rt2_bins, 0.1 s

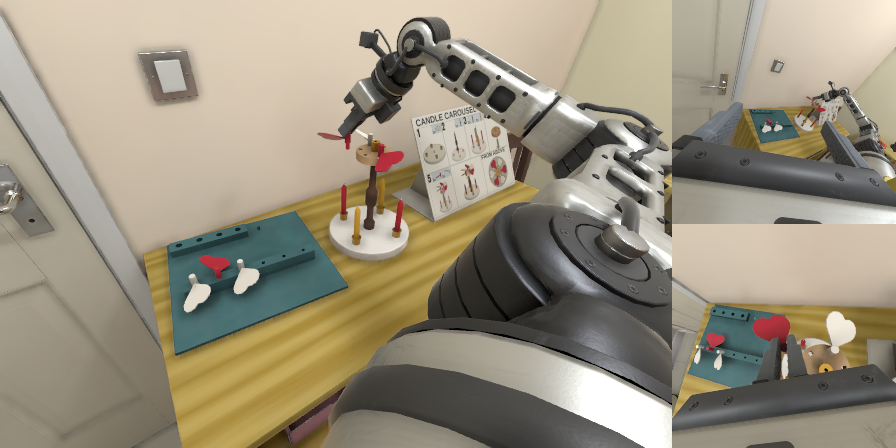R 386 -591 285, 65 -9 -75, -13 -99 0, 10. L 345 166 499, 45 -88 -17, -86 -48 20, 110. Base. Head -58 37. Camera 87 -74 486, 43 -68 -60, -84 -54 0

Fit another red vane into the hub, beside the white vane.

0 126 122 130 128 127 133 254 128 128 128 128 128 128 0 128 128 128 128 128
